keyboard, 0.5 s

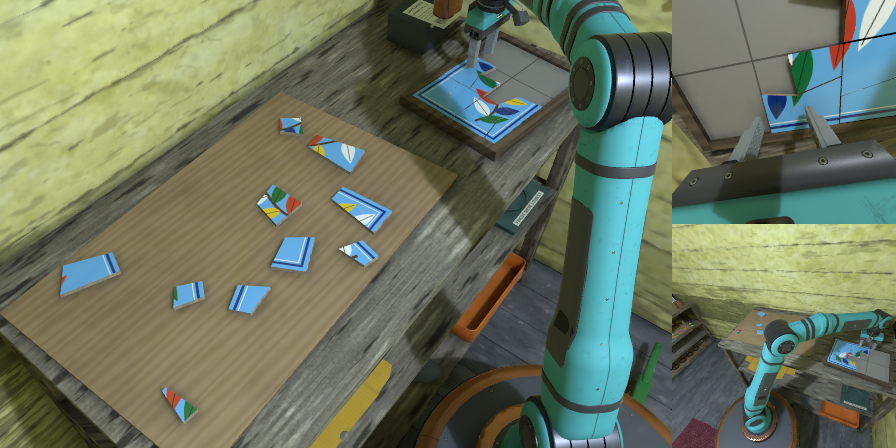R 331 802 1193, 0 100 0, -67 0 -74, 58. Camera 856, 0 76 65, 100 0 0

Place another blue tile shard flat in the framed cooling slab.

> r4
